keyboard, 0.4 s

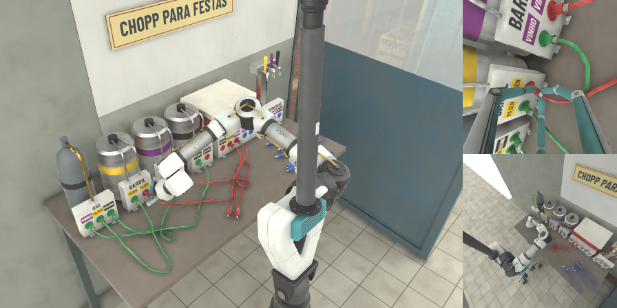R -322 1119 1171, -50 70 50, 33 69 -64, 13, tips 0 -16 198, 7 5 199, -10 10 198. Base. Camera 1973, 0 61 79, 100 -1 0

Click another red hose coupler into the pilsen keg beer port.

> e1 x13 thumb 0 4 -2 index 3 -5 -1 middle -4 -2 2
